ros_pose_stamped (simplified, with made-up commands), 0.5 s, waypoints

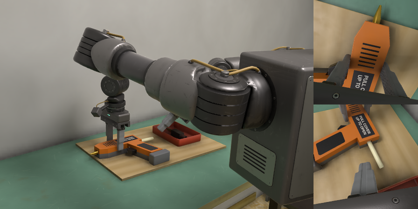R 615 114 78, 15 67 -73, 98 1 21, 0. L 618 287 42, 0 1 -100, 97 25 0, 54. Base. Camera -499 655 548, 87 -40 -30, -41 -91 3
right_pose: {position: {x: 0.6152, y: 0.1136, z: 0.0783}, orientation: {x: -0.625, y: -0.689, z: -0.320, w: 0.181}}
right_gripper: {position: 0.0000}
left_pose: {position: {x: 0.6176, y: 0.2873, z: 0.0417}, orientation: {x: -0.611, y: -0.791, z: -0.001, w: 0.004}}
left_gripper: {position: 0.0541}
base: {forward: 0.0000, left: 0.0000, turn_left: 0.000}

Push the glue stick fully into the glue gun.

right_pose: {position: {x: 0.6616, y: 0.1108, z: 0.0357}, orientation: {x: -0.555, y: -0.772, z: -0.297, w: -0.086}}
left_pose: {position: {x: 0.6180, y: 0.2884, z: 0.0365}, orientation: {x: -0.611, y: -0.792, z: 0.000, w: 0.003}}
left_gripper: {position: 0.0441}
